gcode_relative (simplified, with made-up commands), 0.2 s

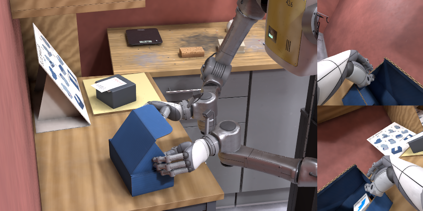R 586 -2 103, 79 55 -27, 60 -79 16, 19, tips 16 34 133, 25 71 134, 7 68 135, -12 70 130. L 584 194 100, 92 -30 -25, -34 -93 -14, 1, tips 18 -46 132, 26 -64 135, 8 -62 137, -11 -61 131. Base. Camera 896 1332 911, -23 -85 -47, -96 27 -1

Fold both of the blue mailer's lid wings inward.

T1 G91 G1 X-13.6 Y-11.7 Z8.3 A-2.2 B0.7 C1.4 S27.6
T1 M100 (thumb) -0.5 -2.4 -0.1
T1 M100 (index) -0.5 0.8 0.5
T1 M100 (middle) 0.0 2.0 -0.1
T1 M100 (ring) 0.4 0.9 0.8
T2 G91 G1 X-0.3 Y0.2 Z0.1 A0.0 B0.0 C0.0 S0.0
T2 M100 (thumb) 0.5 0.2 -0.9
